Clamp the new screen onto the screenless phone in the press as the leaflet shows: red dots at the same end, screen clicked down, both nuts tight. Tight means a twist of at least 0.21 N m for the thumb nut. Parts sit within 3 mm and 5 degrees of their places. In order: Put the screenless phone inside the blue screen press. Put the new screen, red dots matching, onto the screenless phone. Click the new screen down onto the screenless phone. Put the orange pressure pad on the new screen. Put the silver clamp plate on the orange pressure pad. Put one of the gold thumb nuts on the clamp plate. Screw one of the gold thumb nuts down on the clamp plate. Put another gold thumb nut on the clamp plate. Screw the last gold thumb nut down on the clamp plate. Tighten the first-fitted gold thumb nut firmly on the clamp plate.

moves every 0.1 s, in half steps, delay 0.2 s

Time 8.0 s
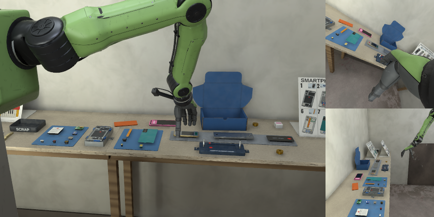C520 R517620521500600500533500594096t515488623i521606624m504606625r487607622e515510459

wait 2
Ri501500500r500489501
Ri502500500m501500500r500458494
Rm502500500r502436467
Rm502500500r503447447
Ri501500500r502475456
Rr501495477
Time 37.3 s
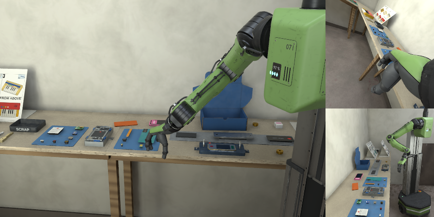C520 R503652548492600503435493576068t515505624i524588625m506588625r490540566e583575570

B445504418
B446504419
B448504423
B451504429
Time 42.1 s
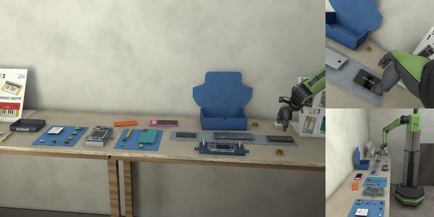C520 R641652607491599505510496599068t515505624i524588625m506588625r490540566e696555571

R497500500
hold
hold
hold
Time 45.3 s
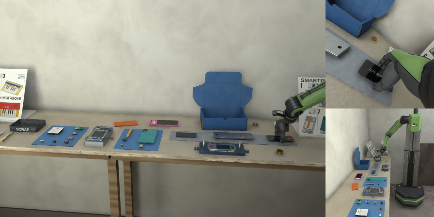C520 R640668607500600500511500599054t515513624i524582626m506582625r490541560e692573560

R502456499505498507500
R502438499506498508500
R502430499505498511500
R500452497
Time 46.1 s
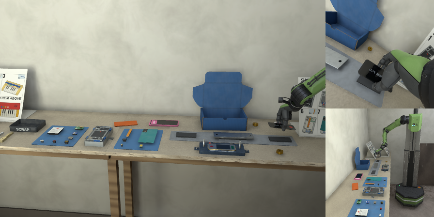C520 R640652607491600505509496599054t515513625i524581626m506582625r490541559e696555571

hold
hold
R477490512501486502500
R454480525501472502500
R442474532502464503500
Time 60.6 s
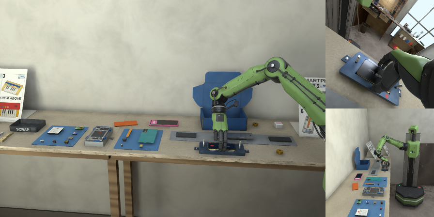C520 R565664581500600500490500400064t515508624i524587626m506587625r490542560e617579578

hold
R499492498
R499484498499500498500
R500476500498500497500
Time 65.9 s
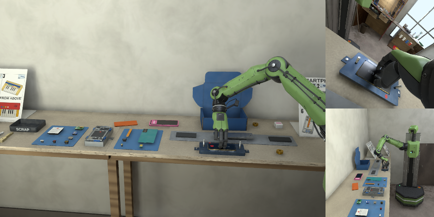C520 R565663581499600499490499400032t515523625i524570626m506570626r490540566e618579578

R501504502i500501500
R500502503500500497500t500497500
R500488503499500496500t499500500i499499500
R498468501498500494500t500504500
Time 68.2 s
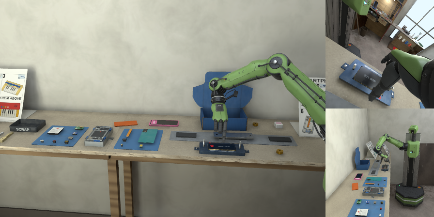C520 R565653581503600497491498400071t515488623i517605624m506544576r490540566e618575576

B508500520
R499500498 B516501539
B523501555
R493502497 B526501562
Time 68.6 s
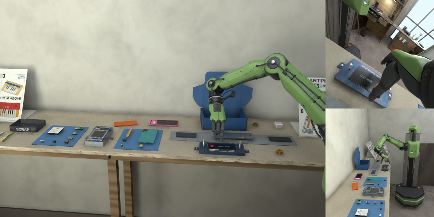C520 R557652577503600497496498400070t515488623i516601625m506544575r490540566e610575574

R498500497 B525501561
B522501555
B516501541
R503498501500500500500 B509500521
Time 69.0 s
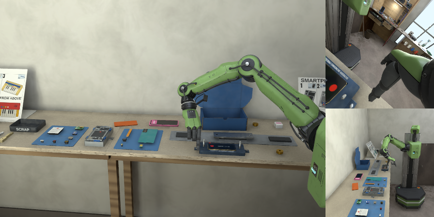C520 R530653560504600498511498401070t515488623i516601625m506544575r490540566e587575568

B506500503
R506498504 B511500492
B521500486
B533500482
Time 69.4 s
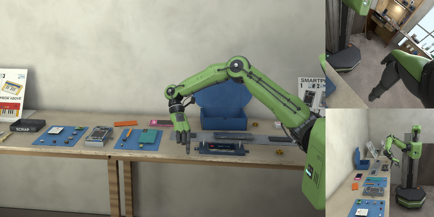C520 R522652554503600498516498401070t515488623i516601625m506544575r490540566e574575563

B543499478
R498502501 B551499473
B558499470
B564498468
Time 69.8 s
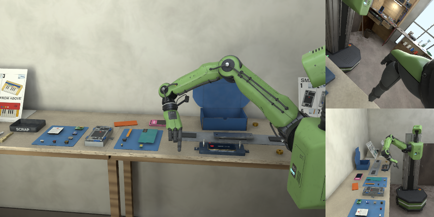C520 R512653560504600498511498401070t515488623i516601625m506544575r490540566e567575565

B568498464
B570498463
B570498464
B570498464
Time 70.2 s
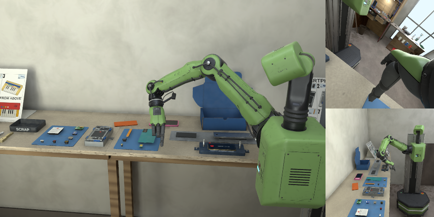C520 R493653574503600498500498400070t515488623i516601625m506544575r490540566e546576574

B567498466
B561498469
B555498471
B547499476
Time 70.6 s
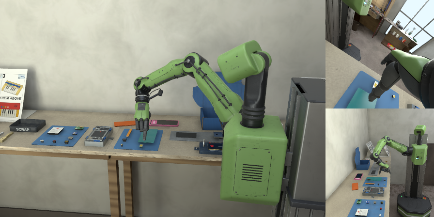C520 R476653589503600497490498400070t515488623i516601625m506544575r490540566e530576584

B539499481
B529499486
B519499490
hold
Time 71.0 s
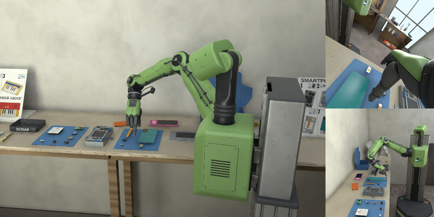C520 R467653599503600497484498401070t515488623i516601625m506544575r490540566e520576590

hold
hold
hold
hold
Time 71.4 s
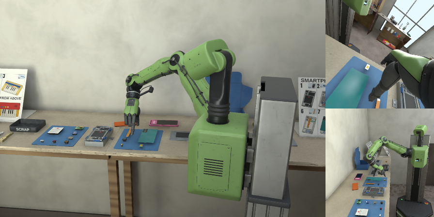C520 R467653600503600497484498401070t515488623i516601625m506544575r490540566e519576591

B500500500
hold
hold
hold
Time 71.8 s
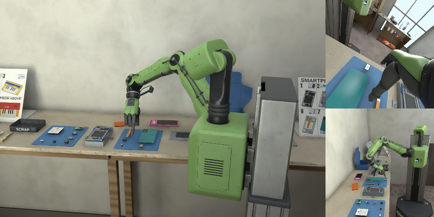C520 R467653600503600497484498401070t515488623i516601625m506544575r490540566e519576591

hold
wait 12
R493494516503508513500t500509501i499497500
R486486533505516527500t500516501i499489500
R484482544505520535500t500516499
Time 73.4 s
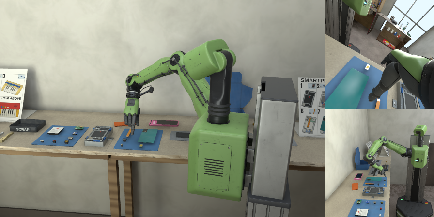C520 R466653601500600498482498402068t515489623i515600625m506544575r490540566e521576592

R484482544504522533500t500512494i500494499
R483480545504522533500t500507493i500493489
R486478546504522533500i500496493
R490478547503522532500t500503494i500496492
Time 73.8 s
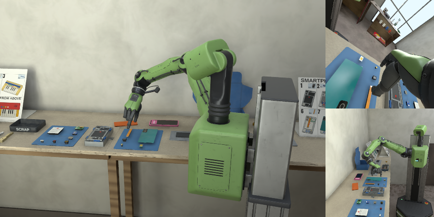C520 R462649609479598502469496405045t515507621i515590625m506544575r490540566e530577595

R491478546500524531500t500504497i500499501m500500499
R491476546500524531500t500509497i501492501m500500497r500500498
R494476546498522533500t498500500i500499498m501500500r501500500
R500478547496522532500t500498499m500500501r500500501
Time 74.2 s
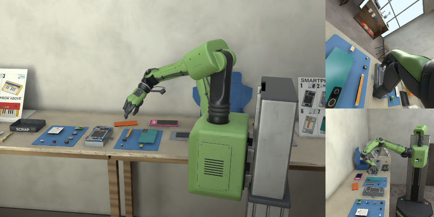C520 R459644619458590508456488411038t515511615i515584618m506544574r490540566e542581599

R501478546494524531500t500495500r500500501
R503478547491524530500
R504476549491522530500
R507478549490522532500
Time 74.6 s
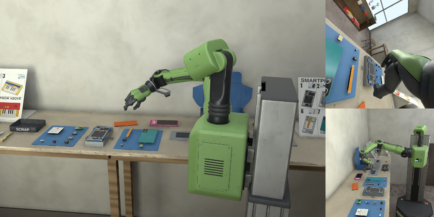C520 R459639629441579514446474420038t515511614i515583616m506544575r490540566e553589602

R510480549489522530500
R515480553486520530500
R518478560486522530500
R527480574488524526500
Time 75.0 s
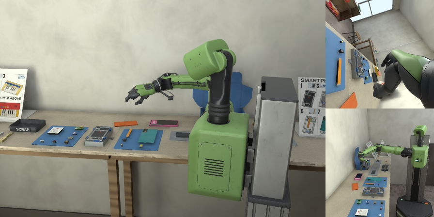C520 R460634640427566519442456432038t515510614i515583615m506544575r490540566e561601604

R532484583490528519500
R524490582495532509500
R507496572503536500500
R485500554507538496500
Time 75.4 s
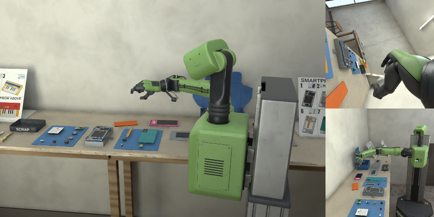C520 R465630656421555527440440447038t515510614i515583615m506544575r490540566e565612605

R471502537513538497500
R466504525514538499500
R471504521514538499500
R478502518513538497500
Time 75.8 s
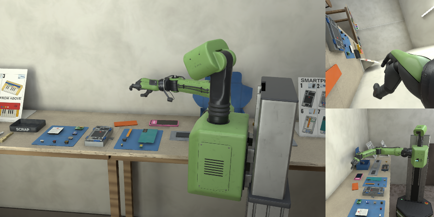C520 R463630667432554550427444461038t515510614i515583615m506544575r490540566e565612605

R486504514513536497500
R492500512512536495500
R499498506513538494500
R506498501513538494500
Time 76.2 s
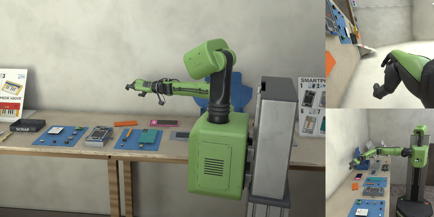C520 R459631672450550571417448477038t515510614i515583615m506544575r490540566e565612605

R513498497513538494500
R520498496512538495500
R526500491511538494500
R535504486509538492500
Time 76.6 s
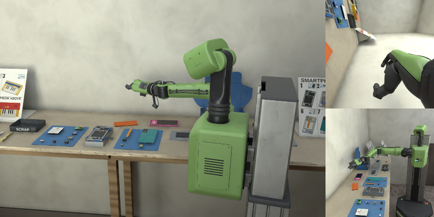C520 R462630672473544585412453496038t515510614i515583615m506544575r490540566e565611605

R540510485508536494500e503520500
R541524500497532503500e504544499
R537536516487528513500e503570497
R523532522482522522500e495590494
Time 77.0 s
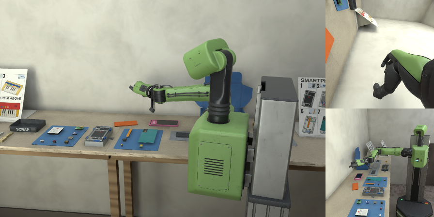C520 R471632670499541591413455520038t515510614i515583615m506544575r490540566e565615605

R510526518480518527500
R501518514480518529500
R499514511479518528500
R496514508479520525500
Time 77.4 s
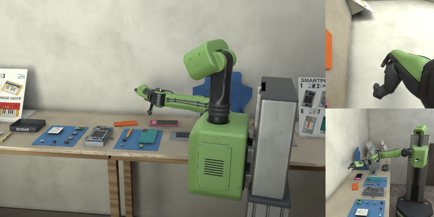C520 R475639674504554584426445538038t515510614i515583615m506544575r490540566e562633603

R496514508478520523500
R494516505477520522500
R493516504475522520500
R490514503474522519500
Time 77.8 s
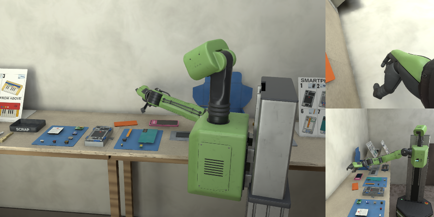C520 R474643675504566575441441555038t515510614i515583615m506544575r490540566e555643602

R488514502473522517500
R486510499472520516500
R482506497470520514500
R478504495469518513500
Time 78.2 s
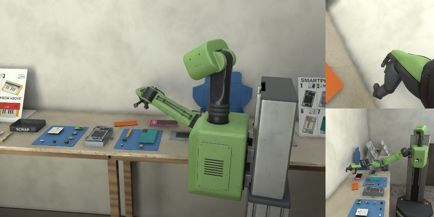C520 R471647675505582558461449576038t515510614i515583615m506544575r490540566e540650599

R475506492466516512500
R471506487466516512500
R468506483465512511500
R460508476465508508500
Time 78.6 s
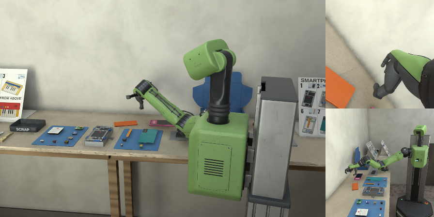C520 R466649673503592539473463589038t515510614i515583615m506544575r490540566e528649597

R450510468464504507500
R439512454461500503500
R434510445464496504500
R455506462478498502500
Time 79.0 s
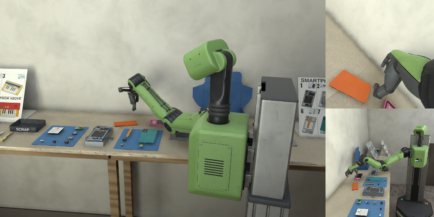C520 R457651667499599513480487597038t515510614i515583615m506544575r490540566e514642594

R483502486
R500500500497500500500
hold
hold
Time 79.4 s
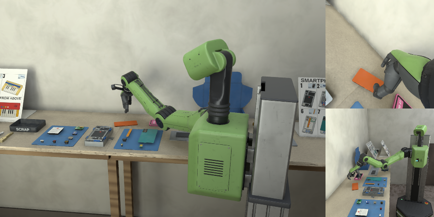C520 R449652660498600499479500598038t515510614i515583615m506544575r490540566e504637591

hold
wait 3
R501498502
hold
hold
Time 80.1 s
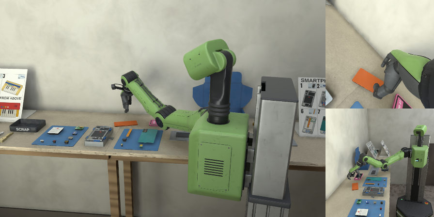C520 R449652660498600499478500598038t515510614i515583615m506544575r490540566e504636591

hold
R499532498503500497500
R499564498503500495500
R499574498
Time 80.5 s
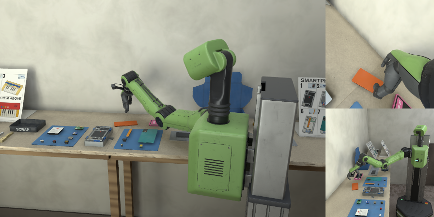C520 R449652660498600499478500598038t515510614i515583615m506544575r490540566e505637591

R500560500502502496500
R502544499
R500532497
R499522498
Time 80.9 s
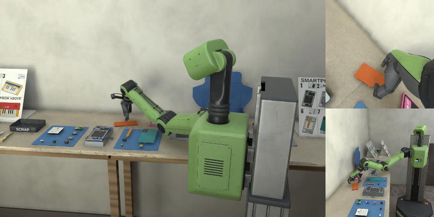C520 R449665660501600501479499598038t515510614i515583615m506544575r490540566e506643590

R500516500
R500512500
R500508500
R500504500
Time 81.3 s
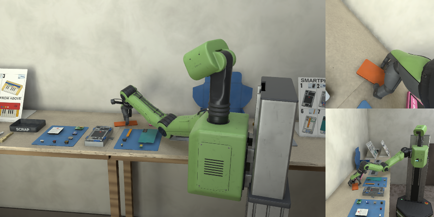C520 R449670660502600501479499598038t515510614i515583615m506544575r490540566e507646589

R500502500
hold
Rt501500500
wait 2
R500504500499498498500t501508492i501492492
R499506498t502512492i502489492
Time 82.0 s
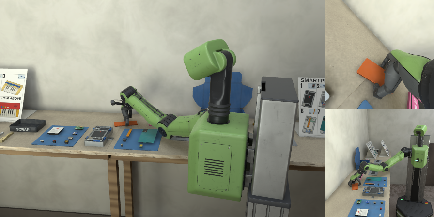C520 R449671660502600501479499598038t515510614i515583615m506544575r490540566e507646589

R499506498t500501500i501492495
Rt499501503i500497503m500500499r500500499
Rm500500497r500500498
Rt499504499i500497500r500500497
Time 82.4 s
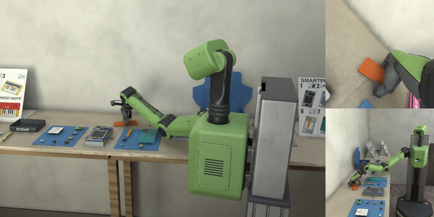C520 R449672660502600501479500598032t516514611i515579611m506544574r490540566e507646589

Rm500500497
Rm500500498r500501498
Ri501496499
Rt500504499m500500498r500501498
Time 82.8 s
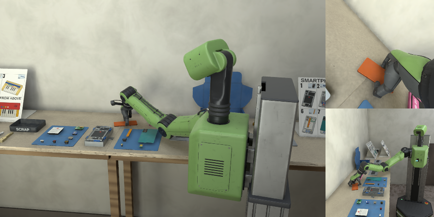C520 R449672660502600501479499598032t515515610i515579611m506544570r490541563e507646589

R500498500t500505499i501495499
R500490500t500506499i501494499m500500498r500500498
R500478500t500507499i501493499m500500498r500500498
R500466500i501492499
R500452500500500503500t500508498m500500498r500501498
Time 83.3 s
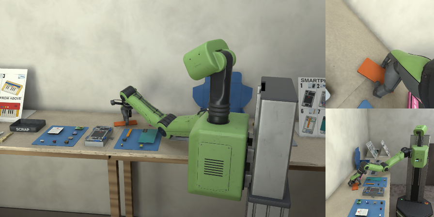C520 R449670660503600501478500598031t515515610i516579611m506544568r490541560e507645589

R500440500498500504500t501509498i501491498
R500430500498500504500m500500498
R502428499499500506500t500510498i501490497r500500499
R502452499
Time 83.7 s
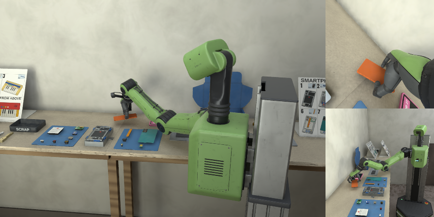C520 R449658660500600500478500598031t516515610i516579611m506544566r490542559e505640590

Rt500512498i501488497m500501498r500500498
R500500500
hold
hold
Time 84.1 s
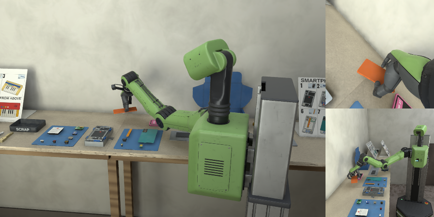C520 R449652660498600500478500598031t515515610i515578611m506545565r490542557e504637591

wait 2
B498500501
B491500504
Rt501512497m500500499r500501499 B482500508
B471500513
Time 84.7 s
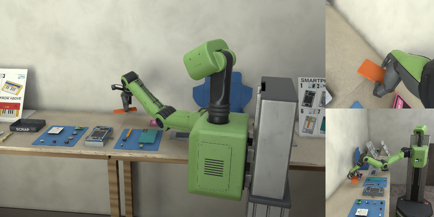C520 R449653659498600500478500598031t515516610i515578611m506545564r490542556e505637591

B462499517
B454499521
R499496498500498500500 B447499524
B440499526
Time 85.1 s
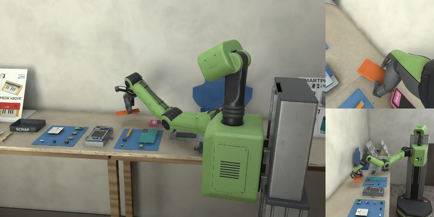C520 R454653652498600500474500597031t516516610i515578611m506545563r490543556e511637586

B435498529
B431498531
B429498531
B427498531
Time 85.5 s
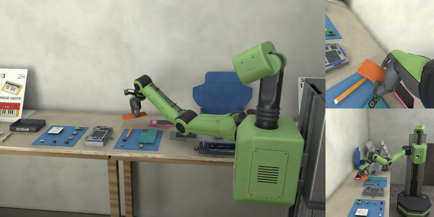C520 R465652637499600500466500594031t516516610i515578611m506545563r490543556e526637577

R502500499 B428498532
B431498531
B434498529
B439498526
